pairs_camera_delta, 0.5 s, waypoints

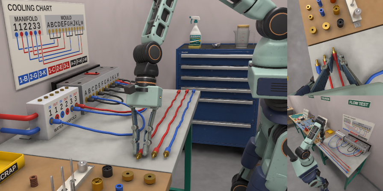R -8 154 822, -7 100 -5, -96 -5 28, 16. Base. Camera 398, -3 -96 -28

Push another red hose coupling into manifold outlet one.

position x=-10 y=-52 z=-9 rotation rx=+0.2 ry=+7.6 rz=+2.0 grip=-7 | base forward=+0 left=+0 turn_left=+0.0
